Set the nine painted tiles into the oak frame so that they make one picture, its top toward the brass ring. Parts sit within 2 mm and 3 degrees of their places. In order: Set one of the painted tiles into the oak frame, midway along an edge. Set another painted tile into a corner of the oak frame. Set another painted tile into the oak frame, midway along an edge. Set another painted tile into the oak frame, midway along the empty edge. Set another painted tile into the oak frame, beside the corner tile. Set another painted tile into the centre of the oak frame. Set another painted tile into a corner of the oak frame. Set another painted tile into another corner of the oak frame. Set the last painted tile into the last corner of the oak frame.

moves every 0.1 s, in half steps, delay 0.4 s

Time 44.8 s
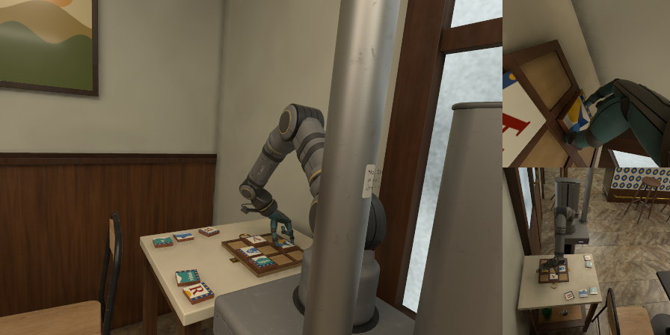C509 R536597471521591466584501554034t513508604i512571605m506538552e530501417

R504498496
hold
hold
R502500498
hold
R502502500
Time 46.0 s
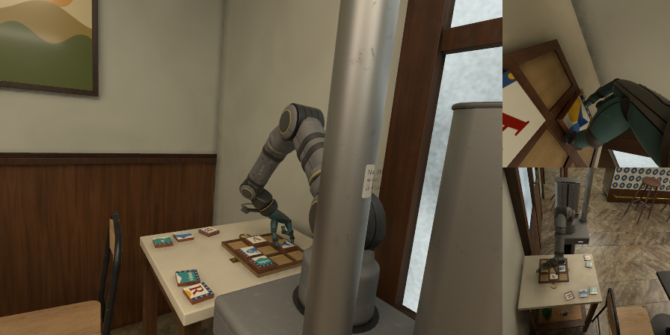C509 R536597470521591466584501554034t513508604i513571605m506538552e530500417

R502500498t500499500i500499500
Ri500501500
R502498498t500498500i500502500
R500490500t500498500i500502500
R498480500502498500500t500498500i500502500
R492472501502496500500t500498500m500500501
R484466498504492502500m500499505
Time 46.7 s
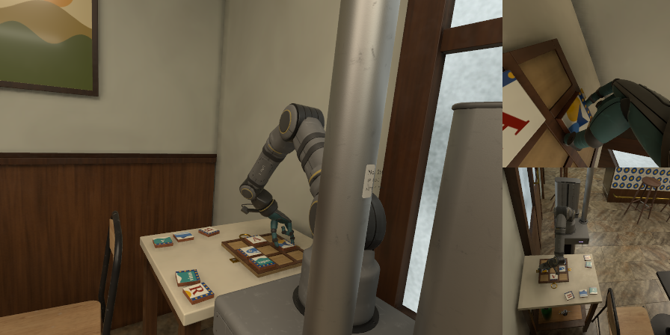C509 R536597470521591466584501554036t513506604i513572605m506538552e530501417

R468466498507486505500m500500506
R451468496511478509500m500500505
R433476496513472511500m500500505
R421482493516466514500t499500500m500499504
R415490494516462516500
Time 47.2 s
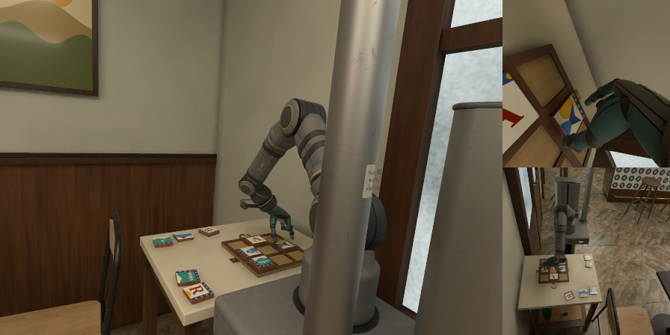C509 R534592470522592468582500557039t513504604i513574605m506537555e530498415

R413494494516460518500
R411498494514460518500m500500501
R413498494514460520500
R413500494512460521500
R415498494511462523500
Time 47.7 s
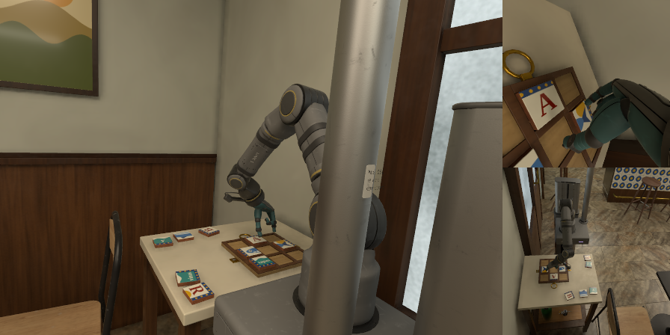C509 R518588469519597483567500574039t513503604i513574605m506536562e529491407

R413500494509462523500
R413498496509460523500
R413500496509460523500
R415500498507460523500
R415500498505460524500
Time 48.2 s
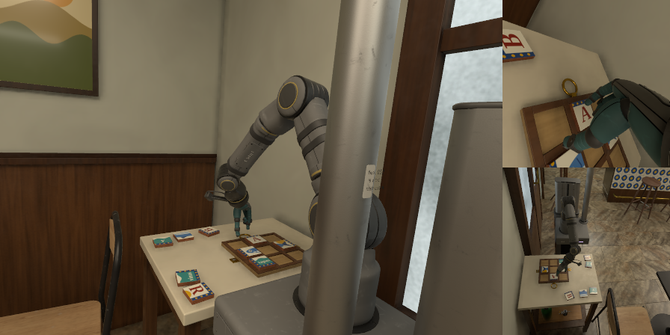C509 R499588468507600497542500591039t512503604i513574605m506536562e527488403

R415500498503460524500
R413498498501460526500
R413500498499462526500
R415500500499462524500
R416500502499460524500
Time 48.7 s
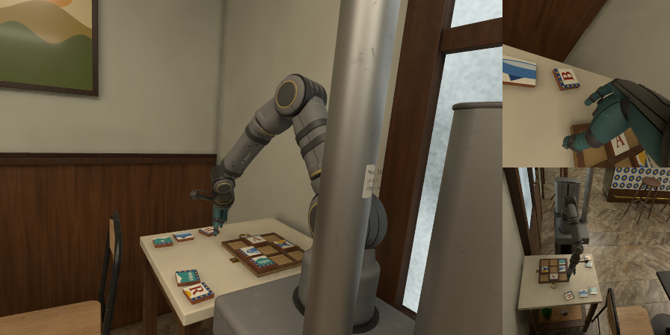C509 R479588468490599501512500599039t512503604i513574605m506536562e525488401

R414504502497460525500
R416508502495460525500
R422516503493464523500e471538528
R430520504494468519500e460540517
R442522503494474515500e461538515
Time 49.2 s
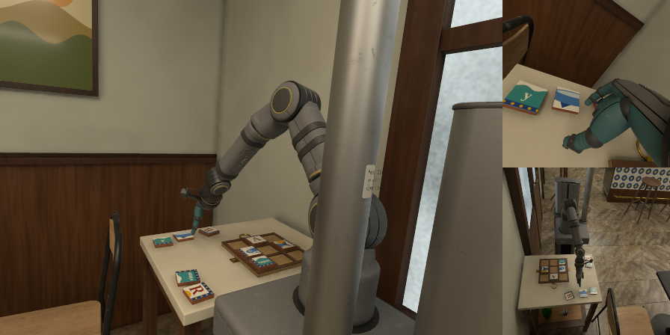C509 R459588467472596495482500598039t512503604i513574605m506536562e523491405

R454522501495480511500e476536519
R470518503497488508500e490528519
R482514502499492506500
R492508503
hold
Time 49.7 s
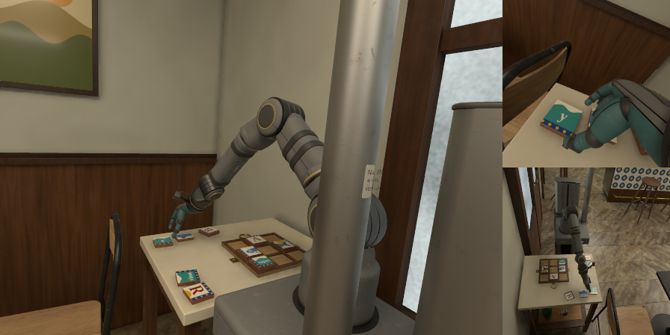C509 R443592466461590482458500591039t512503604i513574605m506536562e517499410

hold
hold
hold
hold
hold
hold
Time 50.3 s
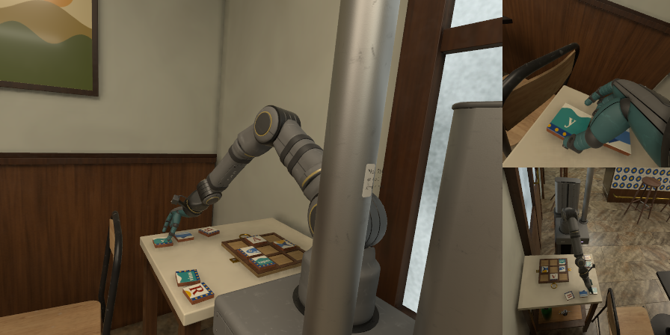C509 R439594467459589479454500589039t512503604i513574605m506536562e516503413

R502498500
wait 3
R500506500t500497500i500504500
R496512500
R494520499
R489524495498500500500
R491522495
R491518495
hold
hold
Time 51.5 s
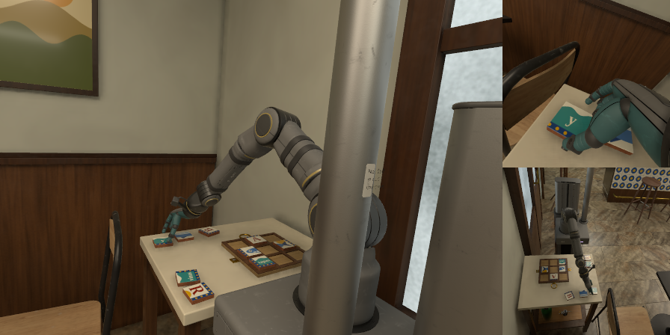C509 R439596467459589479454500589043t512501604i513578605m506536562e516505414

hold
hold
Rt500505500i500495500
hold
hold
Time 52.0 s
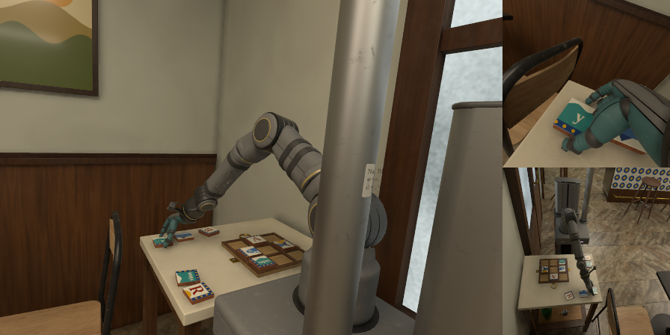C509 R437600466459589478454501589044t512501604i513578605m506536562e515507415

Rt500504500i500495500
hold
Rt500504500i500495500
Rt500502500i500498500
Rt501506500i501494500m500500498
Rt501510500i501490500m500500497
Ri501489500
R502496500t500512499i500488499m500500497
R502492500502500500500m500500497
R506482499i501489499
R512472499m500500497
R526462497
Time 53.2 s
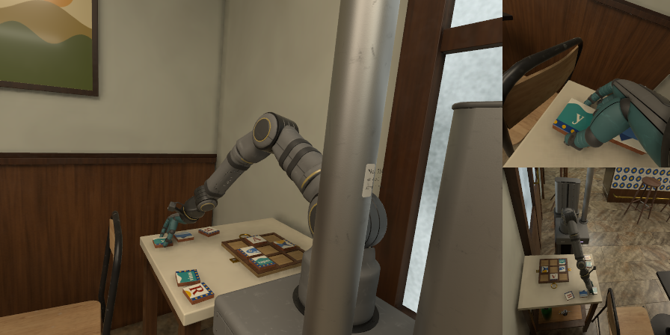C509 R437600466459589478454501589034t513507605i513570606m506536560e515507415

R540460493500498500500
R557462489t501511499m500500498
R575468485
R592476481498498500500
R608484479500496500500m500501499
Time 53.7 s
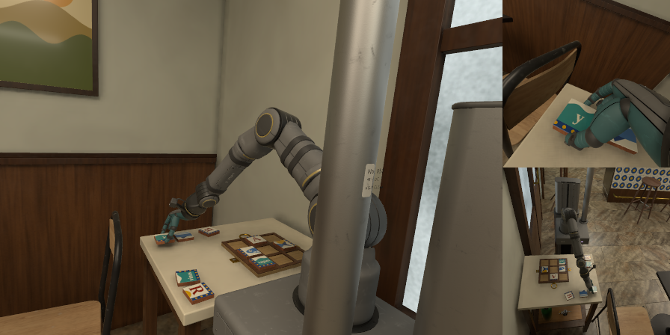C509 R439596465459589479454500589033t512508604i513570606m506536556e517504414

R618490476
R622496476500496500500
R624498474
R624502476498496500500
R624502474498496500500
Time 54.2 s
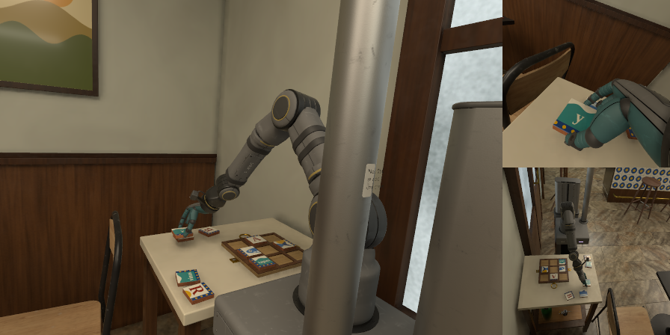C509 R456589462460589479453500588033t512507604i513570606m506537554e526493409

R624502476
R624500476498496498500
R624500476
R624502476500496500500
R624506476500496500500
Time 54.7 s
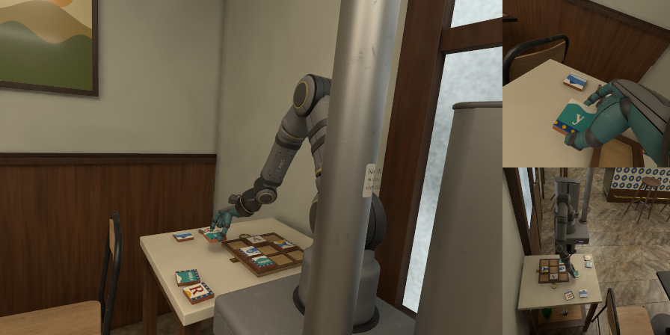C509 R483588457460589478451499587034t512507604i513570606m506537553e536486403

R618510478500496500500
R606514480498496498500
R589518484
R571520488
R551520492500498500500
